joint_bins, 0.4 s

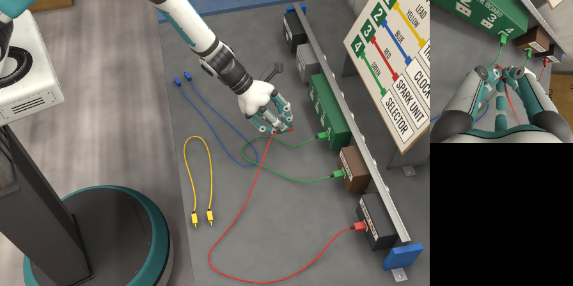R joints 21 50 103 -125 25 -123, 655 -328 107, 46 -56 -69, -76 -65 2, 11, tips 0 -12 146, 12 -4 147, 9 11 146, -10 10 147, -12 -4 147. Torso joints 822. Base. Camera 231 -938 1016, 21 56 -80, 90 -43 -7

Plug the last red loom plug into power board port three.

101 170 90 145 197 138 0 128 128 128 128 128 128 128 128 128 128 128 128 128 128 128 128 128 128 128
